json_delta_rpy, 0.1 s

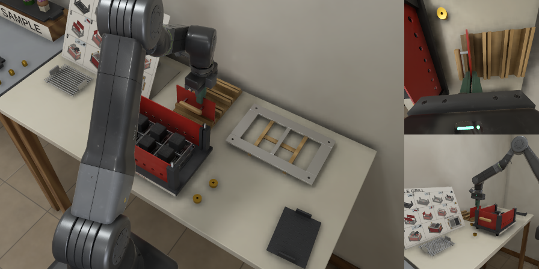R 629 115 98, 0 0 -100, 100 0 0, 3. Base. Camera -95 -343 984, 53 33 -78, 55 -84 2

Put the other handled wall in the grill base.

{"arm": {"position": {"x": 0.1, "y": 0.0, "z": 2.9}, "grip": 0.00}}
